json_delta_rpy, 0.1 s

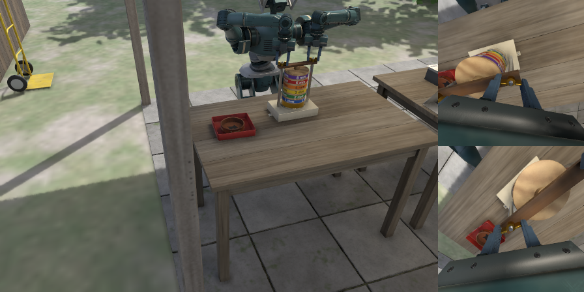R 426 -110 308, -1 0 -100, 47 88 0, 42. L 425 66 308, 0 0 -100, 47 89 0, 41. Base. Camera 1970 -870 1014, -78 21 -59, 27 96 -2

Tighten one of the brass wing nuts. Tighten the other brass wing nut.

{"right": {"grip": 0.49}, "left": {"grip": 0.50}}
